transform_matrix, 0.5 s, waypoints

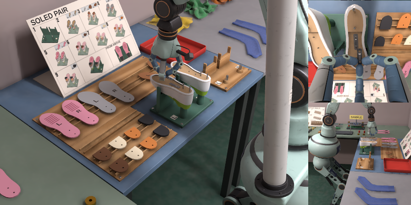R 380 29 141, 6 1 -100, 49 87 4, 10, tips 0 -14 133, 13 7 133, -10 5 132. Base. Camera -301 861 849, 52 -60 -61, -75 -66 1
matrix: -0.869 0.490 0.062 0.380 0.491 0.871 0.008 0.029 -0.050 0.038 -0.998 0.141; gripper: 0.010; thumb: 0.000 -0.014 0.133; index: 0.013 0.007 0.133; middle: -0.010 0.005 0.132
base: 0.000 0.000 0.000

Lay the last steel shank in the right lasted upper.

matrix: -0.869 0.489 0.070 0.359 0.490 0.872 0.001 -0.066 -0.060 0.035 -0.998 0.148; gripper: 0.000; thumb: 0.000 -0.010 0.130; index: 0.009 0.003 0.130; middle: -0.008 0.005 0.131
